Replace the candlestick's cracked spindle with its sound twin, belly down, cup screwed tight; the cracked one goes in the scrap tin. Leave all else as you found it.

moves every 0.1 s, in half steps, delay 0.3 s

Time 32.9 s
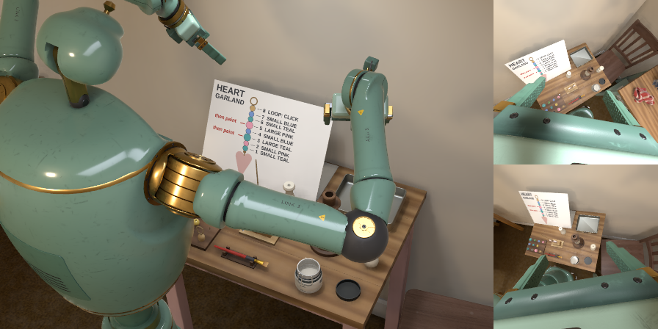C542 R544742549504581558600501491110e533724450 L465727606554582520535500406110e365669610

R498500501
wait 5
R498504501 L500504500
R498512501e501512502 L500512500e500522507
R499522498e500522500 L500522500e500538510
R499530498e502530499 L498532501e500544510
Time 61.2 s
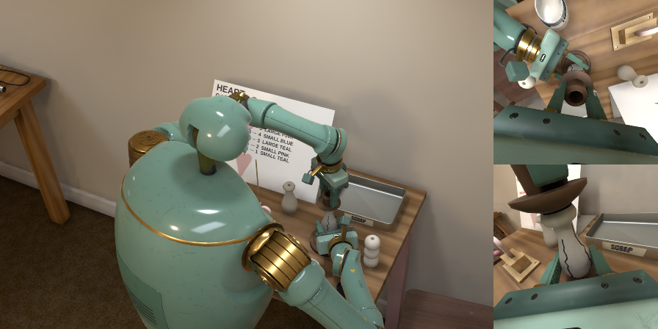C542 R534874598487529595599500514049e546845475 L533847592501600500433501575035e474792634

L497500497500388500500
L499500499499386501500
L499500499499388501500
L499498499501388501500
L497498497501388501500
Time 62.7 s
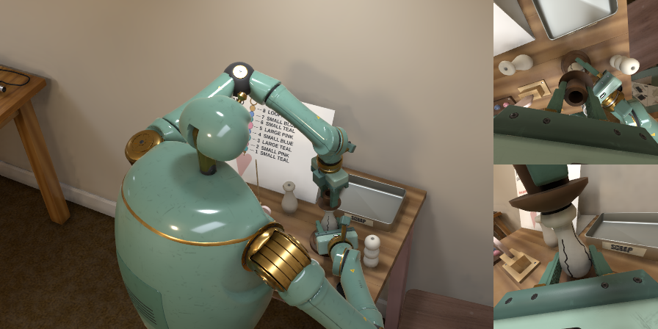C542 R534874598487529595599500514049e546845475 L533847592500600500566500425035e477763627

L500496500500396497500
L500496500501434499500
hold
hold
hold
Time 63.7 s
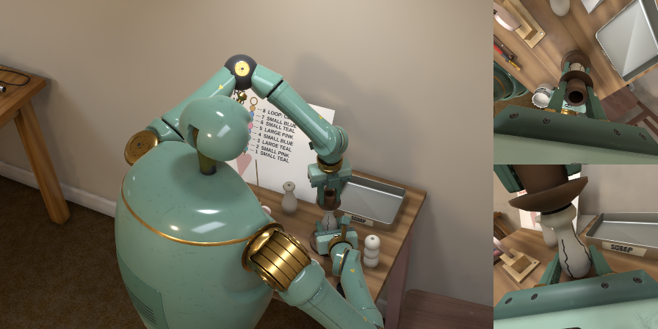C542 R534874598487529595599500514049e546845475 L533848592499600499598501518035e478754621

hold
hold
hold
L500500500501518499500
L500498500501560499500
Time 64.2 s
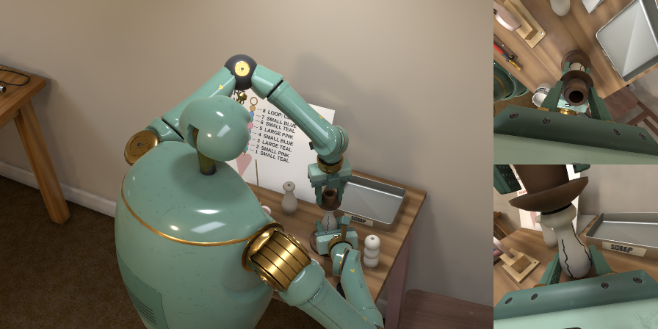C542 R534874598487529595599500514049e546845475 L533847592499600499598501518048e478754621

L500498500500596500500
L499500501500610500500
L501500501500612500500
L500500500501610501500
L499500499501610501500
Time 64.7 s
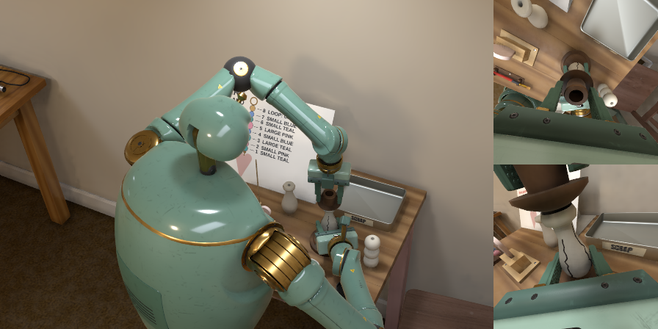C542 R534874598487529595599500514049e546845475 L533847592500600500591500458048e477760626

L499500499501610501500
L499502499500612500500
L500502500499612501500
L500500500501610501500
L499500499501610501500
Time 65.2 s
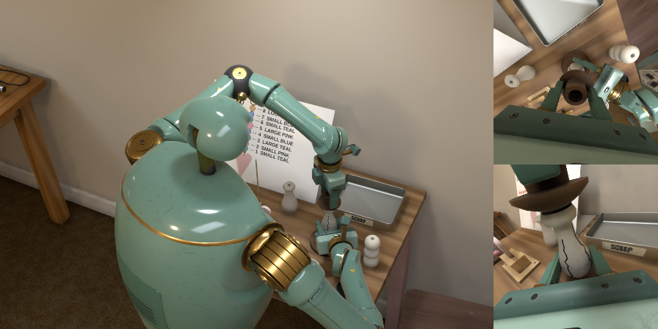C542 R534874598487529595599500514049e546845475 L533847592500600500509500400048e476771631

L499500499500612500500
L500500500500610500500
L499500499500610500500
L500500497500610500500
L501500499500612500500
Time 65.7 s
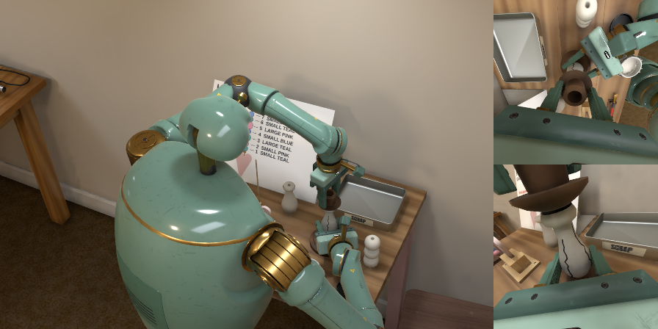C542 R534874598487529595599500514049e546845475 L533847592500600500419500442048e475781634

L500500500501610501500
L499500499501610501500
L499500499500612500500
L500500500500612500500
L500500500500612500500
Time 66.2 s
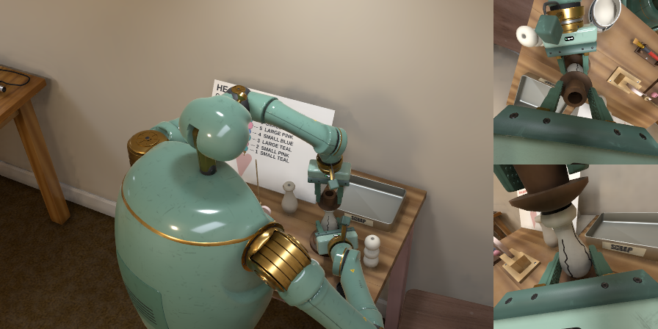C542 R534874598487529595599500514049e546845475 L533847592500600500409500541048e474790634

L500500497500610500500
L499500499500612500500
L499500499499612501500
L499500499499612501500
L500500500500610500500
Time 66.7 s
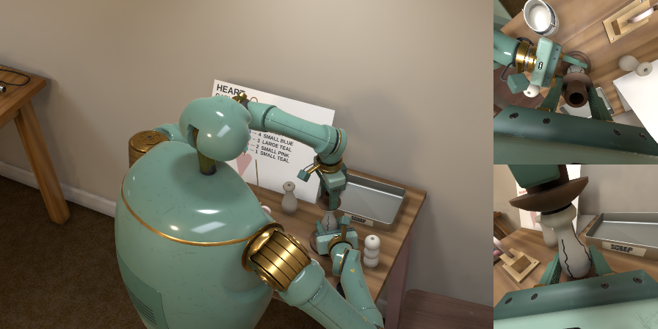C542 R534874598487529595599500514049e546845475 L533847592500600500489500599048e474799633

L500500500500612500500
L500500500500594500500
L499500499500552500500
hold
hold
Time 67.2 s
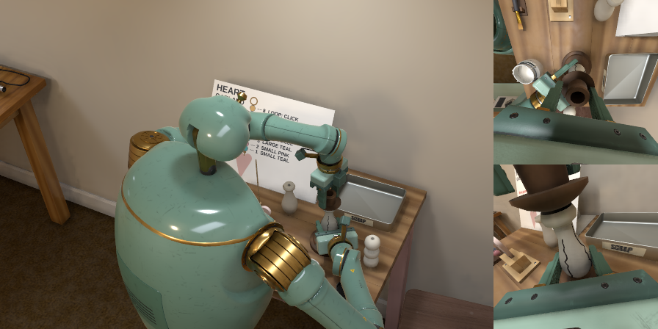C542 R534874598487529595599500514049e546845475 L533847592500600500577500563048e473807630

L501500499500500500460
L500500500500500500460
L499502499499500501465
hold
L497500497500482500500
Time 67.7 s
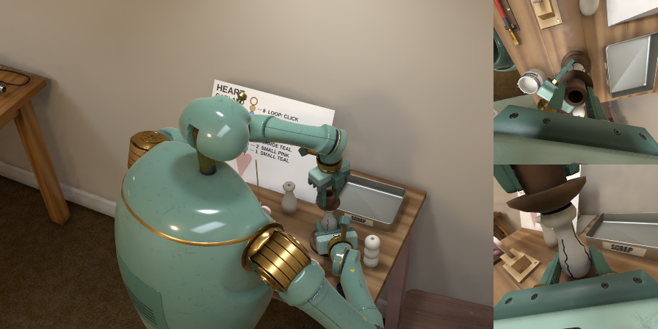C542 R534874598487529595599500514049e546845475 L533847592500600500582500557035e473807630

L497500497500438500500
L499500499500402500500e500476508
L499500499500390500500
L497500500500388500500
L497500500500386500500
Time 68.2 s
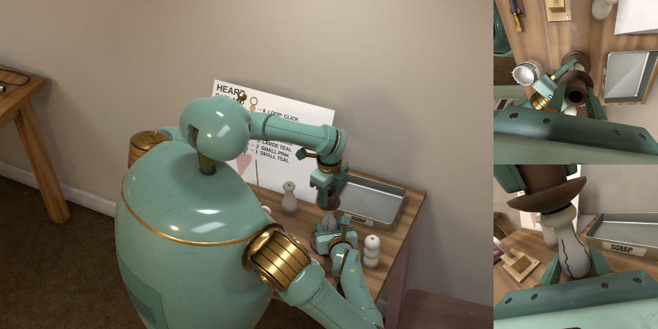C542 R534874598487529595599500514049e546845475 L533847592500600500553500585035e474804631

L499500499500386500500
L499500499500386500500
L499500499500388500500
L499500499500386500500
L499500499500386500500
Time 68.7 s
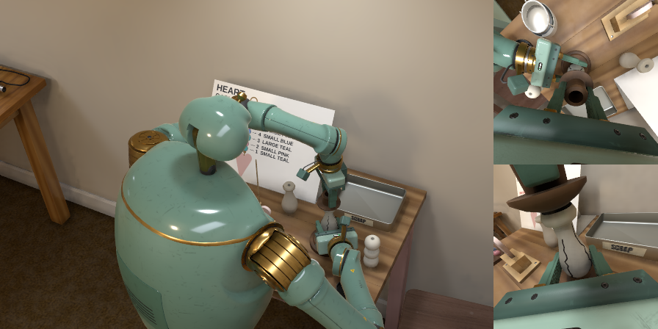C542 R534874598487529595599500514049e546845475 L533847592501600500454500589035e474795634

L499500499500386500500
L499500499500388500500
L499500499500388500500
L499500499500388500500
L499498499500388500500
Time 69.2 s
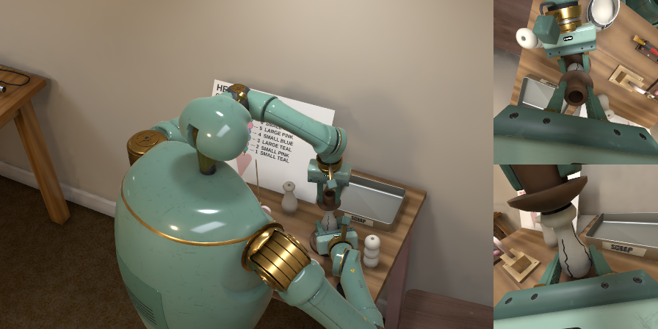C542 R534874598487529595599500514049e546845475 L533847592501600500400501504035e474785634

L499498499500390500500
L500498497500388500500
L500498497500388500500
L500498500500388500500
L500498500500388500500
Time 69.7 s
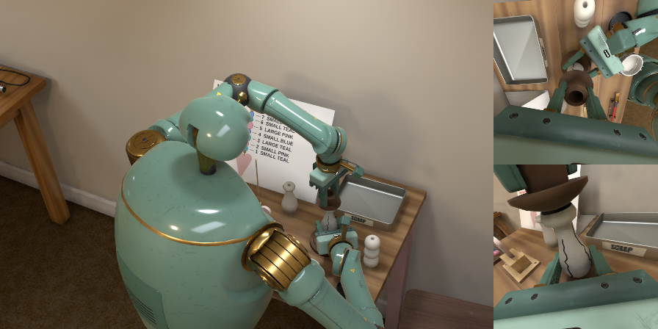C542 R534874598487529595599500514049e546845475 L533847592501600500446501416035e475776633

L500498500500390500500
L501498499500390500500
L501496499500388500500
L500496500500388500500
L501496501499388499500
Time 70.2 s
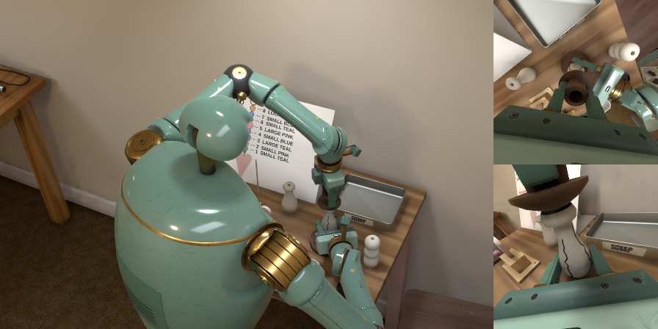C542 R534874598487529595599500514049e546845475 L533847592500600500546500411035e476766629

L501496501499390499500
L501496501501388499500
L500496500501406499500
L499496501501450499500
hold
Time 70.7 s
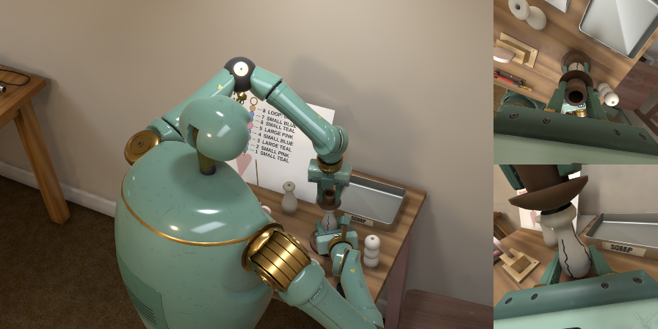C542 R534874598487529595599500514049e546845475 L533847592499600500600501496035e478757623

hold
L500500500500500500500
hold
hold
hold
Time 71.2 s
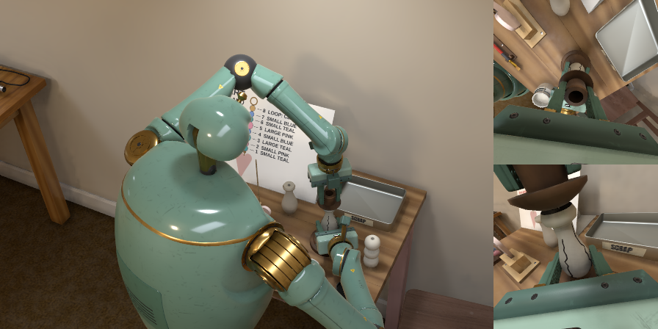C542 R534874598487529595599500514049e546845475 L533847592499600499598501518035e478755621

L497498500500500500513
hold
hold
L500500500501530499500
L500498500501576499500
L500498500500602500500
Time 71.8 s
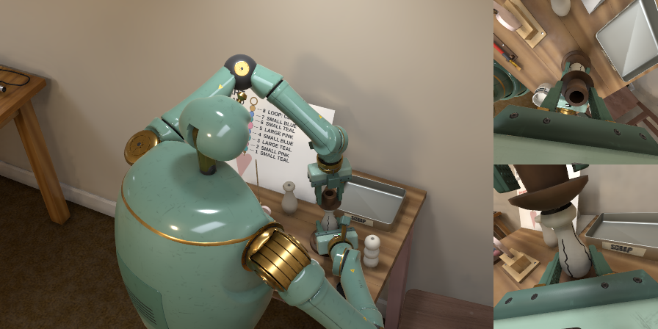C542 R534874598487529595599500514049e546845475 L533847592499600500598501518048e478754621

L500500500499608501500
L500500500501612501500
L500500500501610501500
L499500499500612500500
L499500499500610500500
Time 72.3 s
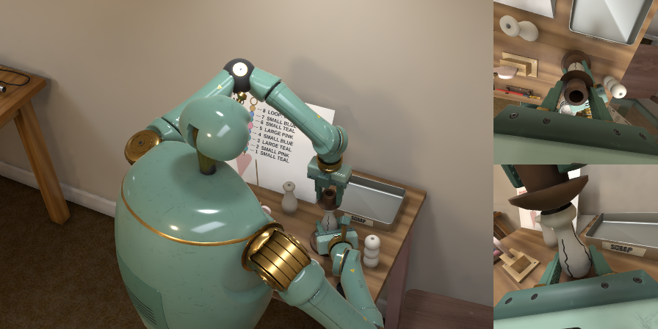C542 R534874598487529595599500514049e546845475 L533847592500600500576500436048e477763628

L499500499501610501500
L500500500501610501500
L500502500499610501500
L499502499499612501500
L499500499500610500500
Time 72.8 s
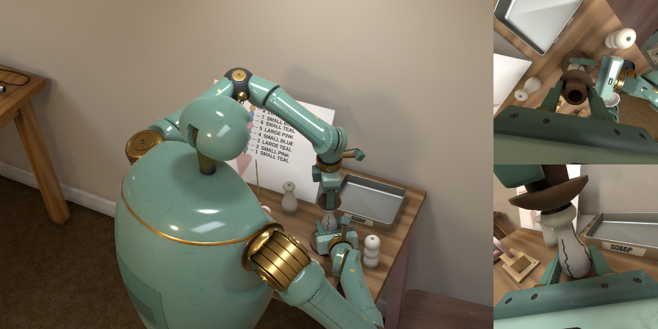C542 R534874598487529595599500514049e546845475 L533847592500600500483500401048e475774632

L500500500500610500500
L499500499500612500500
L499500499500612500500
L499500499500612500500
L501500499500612500500
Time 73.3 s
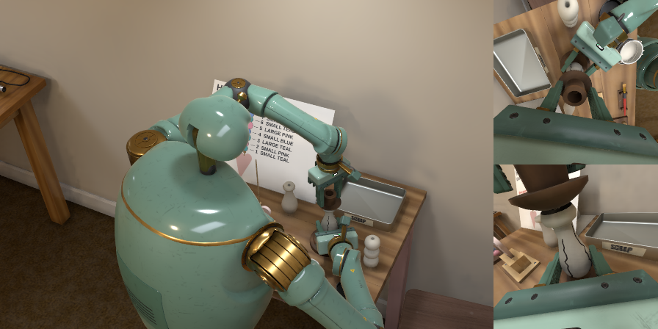C542 R534874598487529595599500514049e546845475 L533847592500600499406500465048e474784634

L501500499500612500500
L499500499500612500500
L499500499500612500500
L500500500500610500500
L500500500500610500500
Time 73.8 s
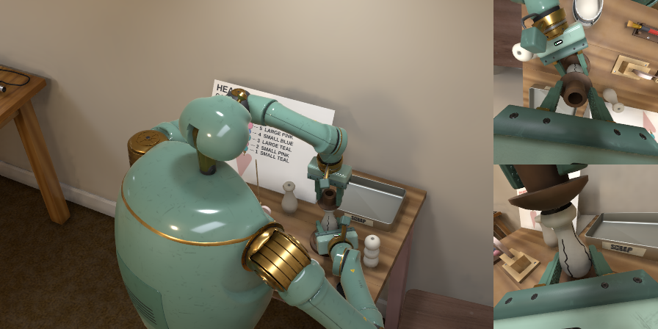C542 R534874598487529595599500514049e546845475 L533847592500600500423500564048e474793634

L499500499500612500500
L499500499500612500500
L499500499500610500500
L499500499500610500500
L500500500500610500500
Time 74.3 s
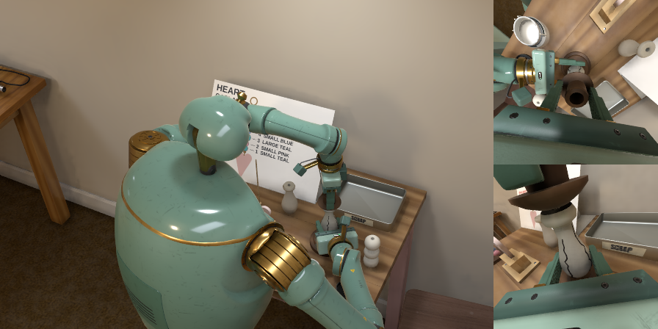C542 R534874598487529595599500514049e546845475 L533847592500600500517500599048e474801632

L500500500499582501500
L500500500499538501500
hold
L499500499501500499460
L499500499501498499460
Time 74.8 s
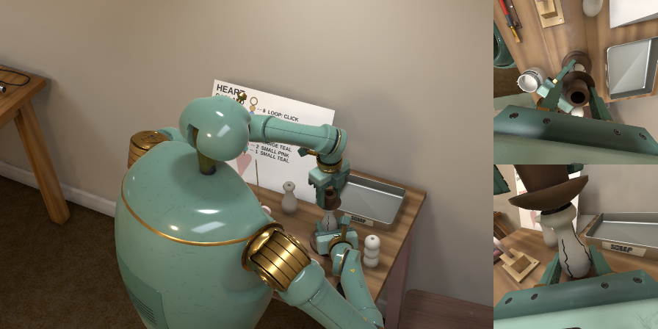C542 R534874598487529595599500514049e546845475 L533847592499600500582501558048e473807630

L500500497500498500465
hold
hold
L497500497499470501500
L497500497500426500500
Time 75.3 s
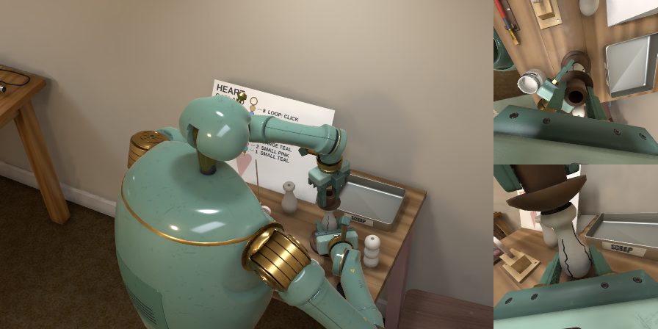C542 R534874598487529595599500514049e546845475 L533847592500600501582500558035e474807630

L499500499500398500500e499476510
L499500499500388500500
L499500499500386500500
L497500500500386500500
L497500500500388500500
